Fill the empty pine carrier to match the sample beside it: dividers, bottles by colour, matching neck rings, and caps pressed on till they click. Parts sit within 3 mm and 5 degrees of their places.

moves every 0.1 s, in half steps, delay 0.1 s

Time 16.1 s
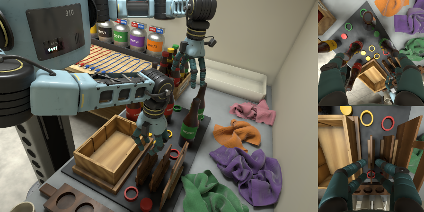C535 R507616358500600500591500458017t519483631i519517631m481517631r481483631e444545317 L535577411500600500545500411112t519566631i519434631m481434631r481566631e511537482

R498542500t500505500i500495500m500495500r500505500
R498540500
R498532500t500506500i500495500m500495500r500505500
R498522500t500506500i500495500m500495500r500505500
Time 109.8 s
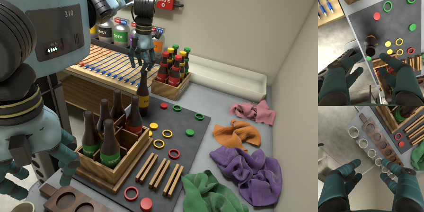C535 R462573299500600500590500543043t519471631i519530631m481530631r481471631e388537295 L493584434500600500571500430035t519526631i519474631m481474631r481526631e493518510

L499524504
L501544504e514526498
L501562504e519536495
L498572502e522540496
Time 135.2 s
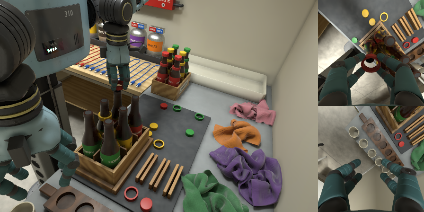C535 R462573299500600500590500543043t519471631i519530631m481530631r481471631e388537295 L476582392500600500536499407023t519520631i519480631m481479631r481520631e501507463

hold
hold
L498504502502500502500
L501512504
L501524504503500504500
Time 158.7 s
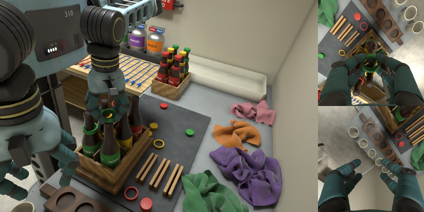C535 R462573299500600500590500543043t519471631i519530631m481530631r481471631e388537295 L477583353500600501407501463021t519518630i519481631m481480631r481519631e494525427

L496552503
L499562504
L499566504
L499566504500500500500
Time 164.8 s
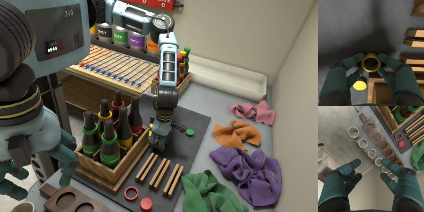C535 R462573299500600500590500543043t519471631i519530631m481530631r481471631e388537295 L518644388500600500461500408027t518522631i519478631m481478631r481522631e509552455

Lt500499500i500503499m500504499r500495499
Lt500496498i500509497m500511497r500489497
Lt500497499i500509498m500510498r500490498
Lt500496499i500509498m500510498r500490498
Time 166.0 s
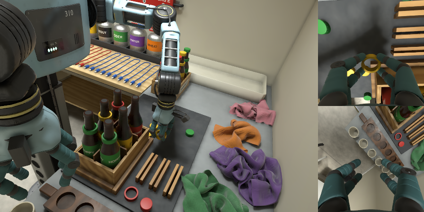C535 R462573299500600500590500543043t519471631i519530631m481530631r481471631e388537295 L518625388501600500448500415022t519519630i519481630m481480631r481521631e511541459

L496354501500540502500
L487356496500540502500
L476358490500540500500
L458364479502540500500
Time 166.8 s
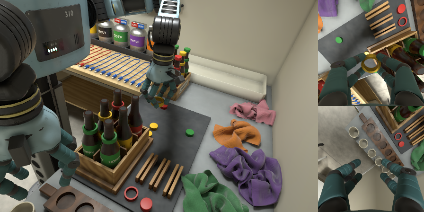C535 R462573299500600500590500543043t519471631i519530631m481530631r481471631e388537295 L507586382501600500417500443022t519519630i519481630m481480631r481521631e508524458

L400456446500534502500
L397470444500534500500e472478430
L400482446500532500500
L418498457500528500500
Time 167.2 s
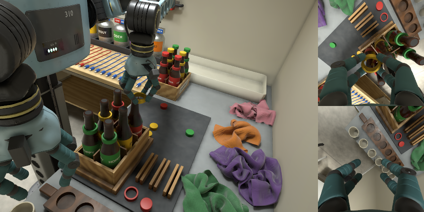C535 R462573299500600500590500543043t519471631i519530631m481530631r481471631e388537295 L492580373501600500409501459022t519519630i519481630m481480631r481521631e504520448

L445514473498520500500
L469516487498512502500
hold
hold
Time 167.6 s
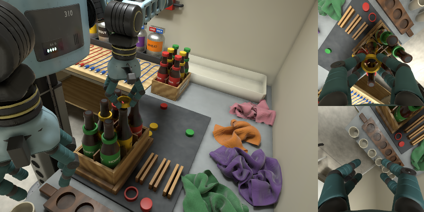C535 R462573299500600500590500543043t519471631i519530631m481530631r481471631e388537295 L485582369500600500405500468022t519519630i519481630m481480631r481521631e502521443

hold
hold
hold
hold
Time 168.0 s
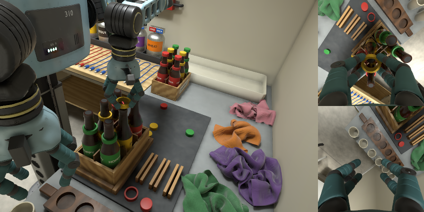C535 R462573299500600500590500543043t519471631i519530631m481530631r481471631e388537295 L484582369500600500405500468022t519519630i519481630m481480631r481521631e502521443

L501504504504500499500
L499510504508500501500
L499524504
L498538502
L498552502
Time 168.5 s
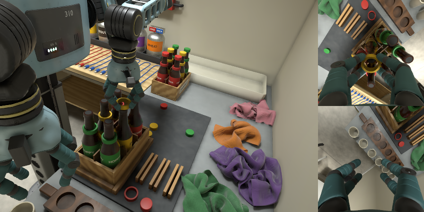C535 R462573299500600500590500543043t519471631i519530631m481530631r481471631e388537295 L484584369499600503405501468022t519519630i519481630m481480631r481521631e502522441

L499562504
L499566504
L499566504
L498560502
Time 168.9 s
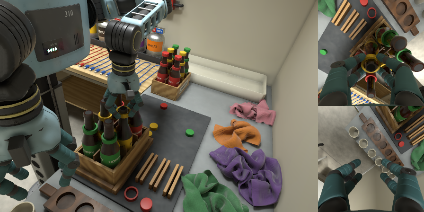C535 R462573299500600500590500543043t519471631i519530631m481530631r481471631e388537295 L485594369499600504405501468022t519519630i519481630m481480631r481521631e503527440

L498550502
L498538502i501514495m501516494r501483494
L499528504t500495499i501510497m501513496r501487496
Lt500498500i500504499m500504499r500495499
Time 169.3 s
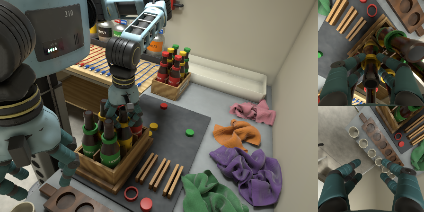C535 R462573299500600500590500543043t519471631i519530631m481530631r481471631e388537295 L484601369499600504405501468022t519519630i519481630m481480631r481521631e503530439

Lt500501500i500499500m500499500r500501500
Lt500503500i500497500m500497500r500503500
Lt500505500i500495500m500495500r500505500
Lt500508500i500491500m500492500r500507500
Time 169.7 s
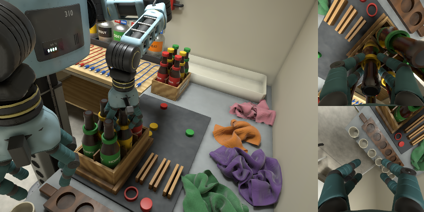C535 R462573299500600500590500543043t519471631i519530631m481530631r481471631e388537295 L484603369499600504405501468026t519521630i519479630m481477631r481524631e503530439

Li500491501
Li500495501m500496500r500503500
Lt500501501m500499500
hold
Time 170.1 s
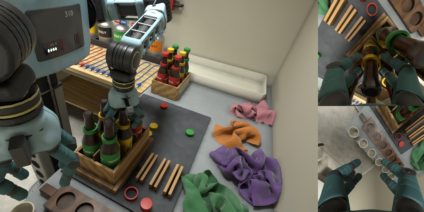C535 R462573299500600500590500543043t519471631i519530631m481530631r481471631e388537295 L484603369499600504405501468041t519529631i519471631m481471631r481529631e503531440

hold
R503508508500514500500t500501500i500498500m500499500r500501500 L498478502
R511516514500530500500 L498454502
R516528522500550500500 L501418504
R521536527500564500500m500499500 L504392512t500501500
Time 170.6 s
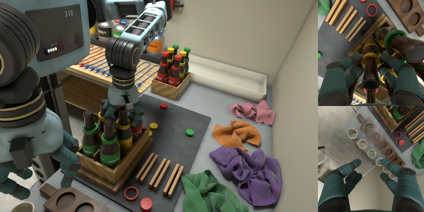C535 R463575300500600500595500531041t519471631i519529631m481529631r481471631e389538295 L484598369500600503405501468041t519528631i519471632m481471631r481529631e503528440

R523542529500574500500e518500499 L516388534
R523546531500578500500 L530402560
R525546530500580498500 L549430587
R526546532500580498500 L563456609502498500500e524478609
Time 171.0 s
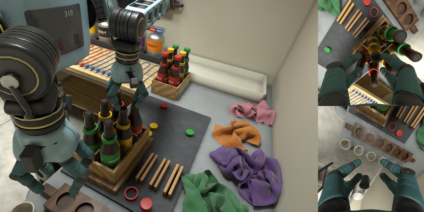C535 R467582304500600500600500492041t519471631i519528631m481529631r481471631e392538295 L488582375500600503405501468042t519529631i519471632m481471631r481529631e505521449

R526546532500580498500 L571474624500490500500
R525546530500580500500 L574482630500478500500
R525546530500580500500 L573486632500468500500
R523546531500580498500 L573488634502460498500
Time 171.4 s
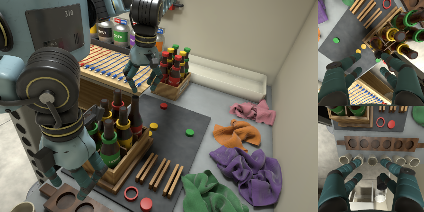C535 R471590309499600500587500451041t519471631i519528631m481529631r481471631e396539295 L499578394500600502408500460042t519529631i519471632m481471631r481529631e508520469

R523546531500580498500 L573490634502456498500
R523546531500582498500 L575490634502454498500e479510627
R525546530500582498500e535508504 L575488634500452500500
R525546530500582498500e535506504 L575488632500452500500
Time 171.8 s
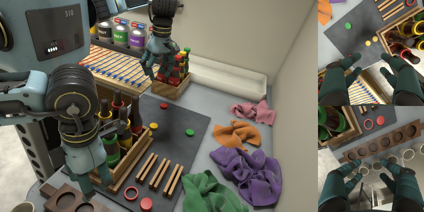C535 R475597313500600500559500419041t519471631i519528631m481529631r481471631e401541295 L511577414500600501420501440042t519529631i519471632m481471631r481529631e506522490

R525546528500580498500 L573488632500452500500
R525546528500580498500 L573490632500452500500
R523546529500580498500 L573490632500454498500
R523546531500580498500 L573490632500454498500
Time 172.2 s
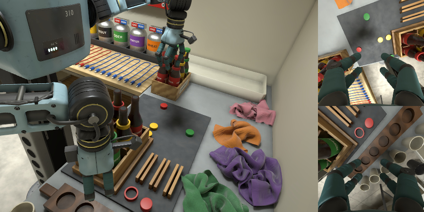C535 R480604317500600500520500402041t519471631i519528631m481529631r481471631e406543296 L523575433500600500437500422042t519529631i519471632m481471631r481529631e499526506

R523546529500580500500 L572490630500454500500
R525546530502580500500e538516510 L569490624502456500500
R525548528500578498500e536514510 L558494604502462500500
R527552530500574498500e541518513 L541496578502472500500
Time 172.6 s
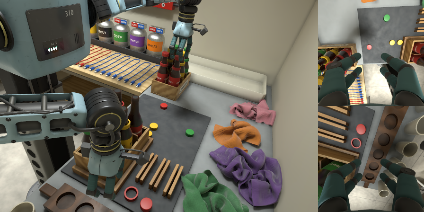C535 R484612322500600500477500403041t519471631i519528631m481529631r481471631e412545297 L533573452500600499457499410042t519529631i519471632m481471631r481529631e493531516

R533564537500554498500e550524518 L524498549
R540580546500534498500e563530526
R547594553
R550600555
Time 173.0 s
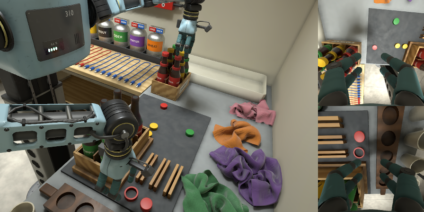C535 R490623328499600500454499411041t519471631i519528631m481529631r481471631e421549301 L537573458500600500463499407042t519529631i519471632m481471631r481529631e491532518

R540588544
R526570532
R511542518
R503522508
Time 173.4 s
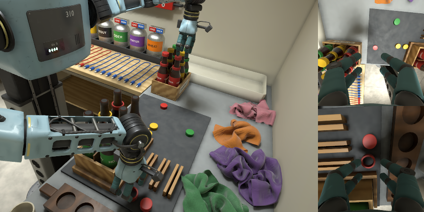C535 R495635334499600499454499411041t519471631i519528631m481529631r481471631e428555305 L537573458500600500463500407042t519529631i519471632m481471631r481529631e491533518

hold
hold
hold
hold
hold
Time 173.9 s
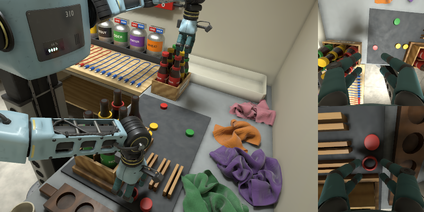C535 R495636334500600500454500411041t519471631i519528631m481529631r481471631e429556306 L537573458500600500463500407042t519529631i519471632m481471631r481529631e491533518

hold
L496498499
L495498497
hold
L495498497
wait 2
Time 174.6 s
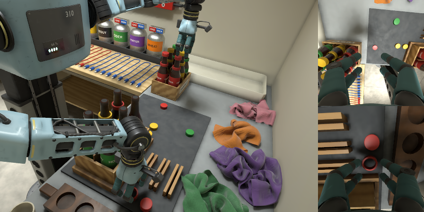C535 R495636334500600500454500411041t519471631i519528631m481529631r481471631e429556306 L537573458500600500463500407042t519529631i519471632m481471631r481529631e491532518

hold
R496498501500494500500
R496500503500490500500
R496508503500490500500
R498518500
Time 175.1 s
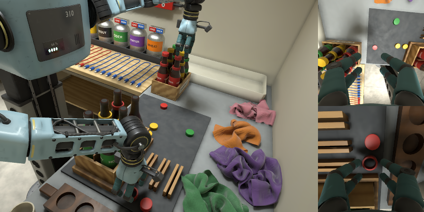C535 R495636334500600500457500410041t519471631i519528631m481529631r481471631e429556306 L537573458500600500463500407042t519529631i519471632m481471631r481529631e491532518

R498530500502496500500
R498538500t500505500i500494500m500495500r500505500
R498536500
R498532500t500505500i500494500m500495500r500505500
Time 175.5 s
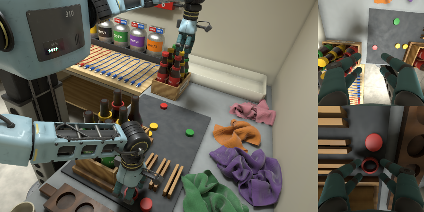C535 R495642334500600500459500409034t519475631i519525631m481526631r481474631e429558307 L537573458500600500463500407042t519529631i519471632m481471631r481529631e491532518

R498520498t500505500i500494500m500495500r500505500
R498514498t500505500i500494500m500495500r500505500
Rt500505500i500494500m500495500
Rt500501500i500498499m500499500r500501500
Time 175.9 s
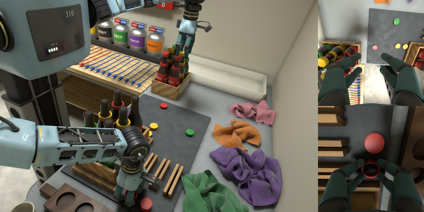C535 R495644334500600500459500409024t519480631i519520632m481521632r481478631e429560307 L536573458500600500463500407042t519529631i519471632m481471631r481529631e491532518

Rt500504498i500492497m500493498r500506498
Rt500508497i500486495m500487496r500513496
Rt500511496i500482493m500483494r500517494
hold
R498496500i500484494
R498478500
R498452500e499474492
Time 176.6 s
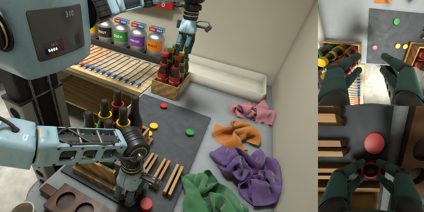C535 R495644334500600500459500409021t519481630i519518631m481519631r481480631e429560307 L537573458500600500463500407042t519529631i519471632m481471631r481529631e491532518

R498414500
R496382501
R499364504500492500500
R500360510500482502500
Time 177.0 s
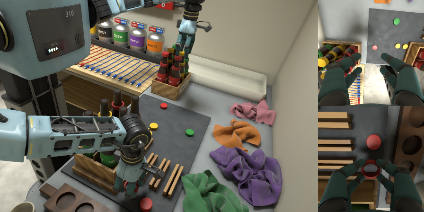C535 R495629335501600500459501409021t519481630i519518631m481519631r481480631e427553304 L537573458500600500463500407042t519529631i519471632m481471631r481529631e491532518

R508366525498468502500e510444500
R513376540498458502500e526448512
R519398554498456502500e536454518
R522418561500458502500
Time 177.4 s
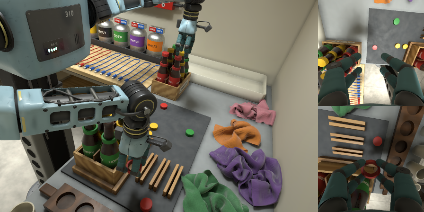C535 R497610339501600500477500403021t519481630i519518631m481519631r481480631e429545305 L537573458500600500463500407042t519529631i519471632m481471631r481529631e491532518

R524432573500458502500
R522436584500456500500
R516432597500452500500
R510430606500450500500
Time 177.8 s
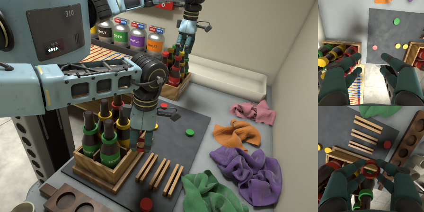C535 R501599351500600499500499400021t519481630i519518631m481519631r481480631e437541310 L537573458500600500463500407042t519529631i519471632m481471631r481529631e491532518

R496426610500450500500
R486426610502454500500
R471428606502468500500e536464543
R462432600
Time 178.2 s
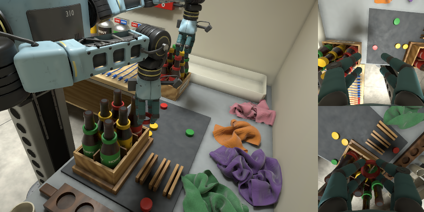C535 R500588368500600499524499403021t519481630i519518631m481519631r481480631e443536317 L537573458500600500463500407042t519529631i519471632m481471631r481529631e491532518

R453442595
R451454585
R460480565
R471502545
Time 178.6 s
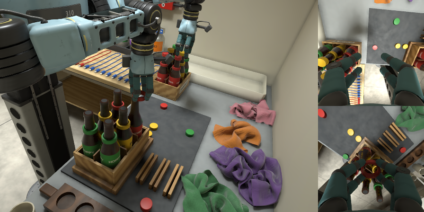C535 R494580382501600500527499404021t519481630i519518631m481519631r481480631e447532322 L537573458500600500463500407042t519529631i519471632m481471631r481529631e491532518

R482512523
R489510510
hold
hold
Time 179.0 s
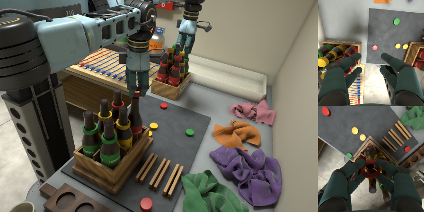C535 R492582385500600500527500404021t519481630i519518631m481519631r481480631e448532323 L537573458500600500463500407042t519529631i519471632m481471631r481529631e491532518

hold
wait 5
R496504499500500502500
R496510501499500504500
R496524501
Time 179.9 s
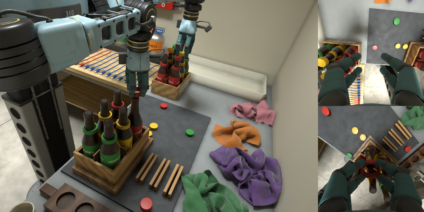C535 R492582385500600500527500404021t519481630i519518631m481519631r481480631e448533323 L537573458500600500463500407042t519529631i519471632m481471631r481529631e491532518

R498536500
R498550498
R496560499
R496566499
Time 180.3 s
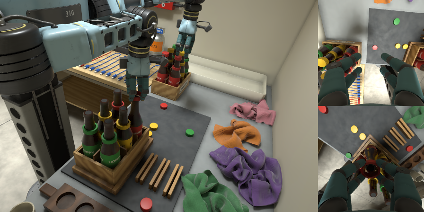C535 R492588385498600499527500404021t519481630i519518631m481519631r481480631e448536323 L537573458500600500463500407042t519529631i519471632m481471631r481529631e491532518

R496566499e502524500
R496560499
R498550498
R498538500
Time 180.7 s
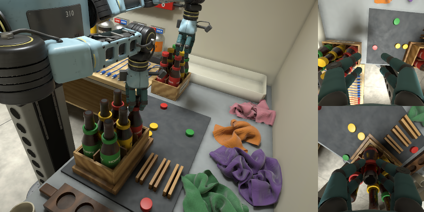C535 R492598385498600499527500404021t519481630i519518631m481519631r481480631e449539323 L537573458500600500463500407042t519529631i519471632m481471631r481529631e491533518

R496528499t499507498i501488496m501488496r501512496
R498516500t500502500i500496499m500496499r500504499
R498508498t500499500i500501500m500501500r500499500
Rt500497500i500503500m500503500r500497500
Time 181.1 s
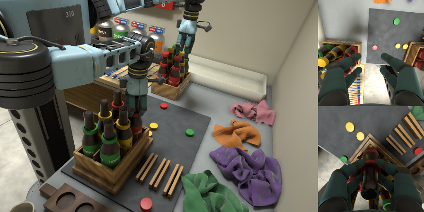C535 R492602385498600499527500404022t519480631i519519631m481520631r481479631e449541323 L537573458500600500463500407042t519529631i519471632m481471631r481529631e491533518

Rt500495500i500505500m500505500r500495500
Rt500491500i500510500m500509500r500491500
Rt500491500i500510500m500508500r500492500
Rt500496500i500506500m500505500r500496500
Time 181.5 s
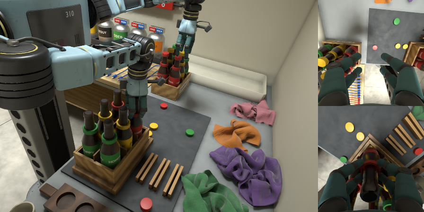C535 R492603385498600499527500404036t519473631i519525631m481526631r481473631e449541323 L537573458500600500463500407042t519529631i519471632m481471631r481529631e491533518

Ri500502500r500499500
Rr500501500
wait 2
R496478501
R496452501500498500500
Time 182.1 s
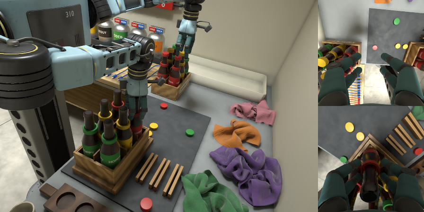C535 R492602385498600499527500404042t519471631i519529631m481529631r481471631e449541323 L537573458500600500463500407042t519529631i519471632m481471631r481529631e491533518

R498416500500496500500
R500390498500494500500t499504500i500496500m500496500r500504500
R502380489500492500500t499503500i500494499m500494499r500505500
R511388480500492500500t500503500i500497500m500497500r500503500
